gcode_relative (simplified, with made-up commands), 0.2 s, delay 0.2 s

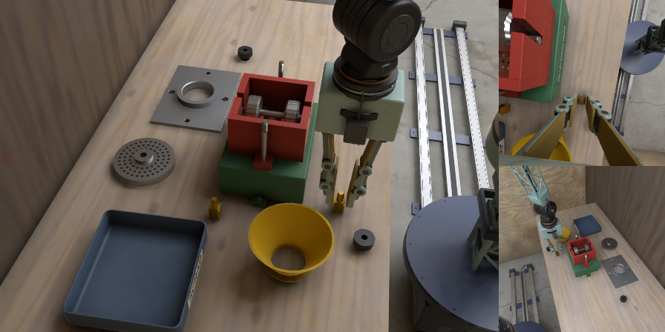R 496 384 872, 0 0 -100, -100 0 0, 24. Camera 543 1009 1555, 13 -69 -72, -98 -19 1

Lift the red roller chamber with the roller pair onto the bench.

G91 G1 X0.3 Y-0.4 Z32.6
